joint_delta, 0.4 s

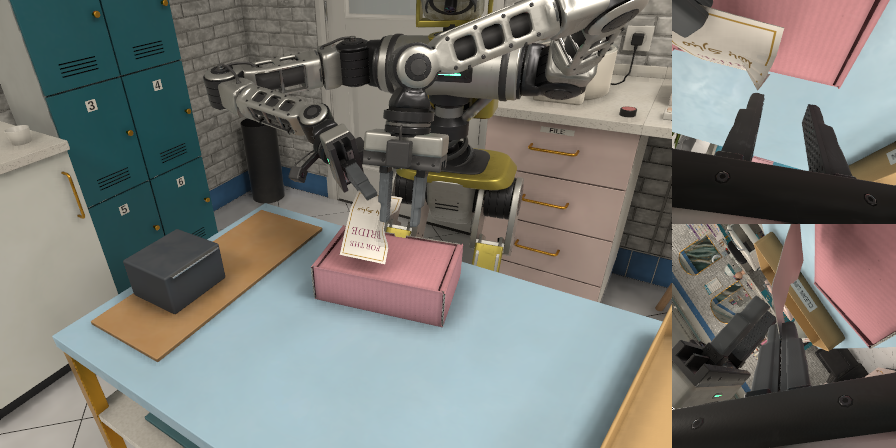R joints 85 54 -95 129 -160 28 -5, 460 -26 165, 61 73 -30, -42 -2 -91, 0. L joints 126 12 -123 84 -65 66 63, 520 46 170, 26 1 -97, -4 100 0, 35. Torso joints 361. Base. Camera 1130 250 534, -77 -39 -50, -42 91 -6

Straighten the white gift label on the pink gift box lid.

R495502526504542509465501 L519536503510506520473500 T501
